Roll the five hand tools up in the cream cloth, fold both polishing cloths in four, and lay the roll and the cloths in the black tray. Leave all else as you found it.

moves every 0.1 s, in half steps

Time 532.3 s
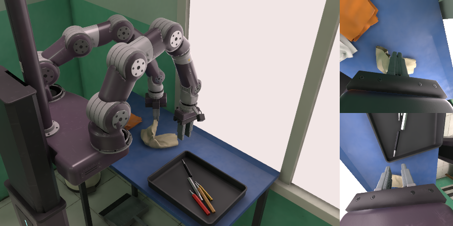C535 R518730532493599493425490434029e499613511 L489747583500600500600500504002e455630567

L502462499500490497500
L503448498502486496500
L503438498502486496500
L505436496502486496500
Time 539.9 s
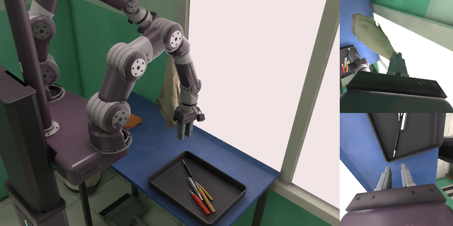C535 R518730532493599493425490434029e499613511 L501652585561574528557434549002e409580542

hold
hold
hold
hold
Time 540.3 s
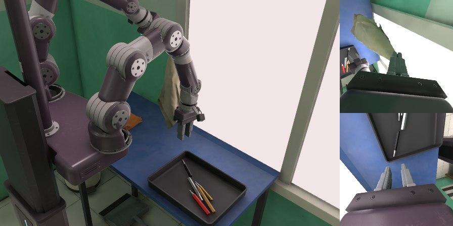C535 R518730532493599493425490434029e499613511 L501652585561574528557434549002e409580542

hold
hold
hold
hold
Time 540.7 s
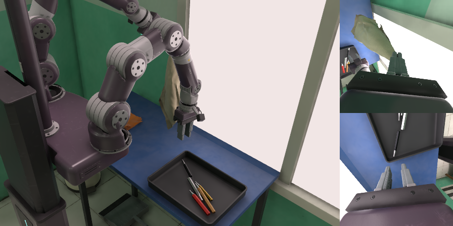C535 R518730532493599493425490434029e499613511 L501652585561574528557434549002e409580542

hold
hold
hold
hold
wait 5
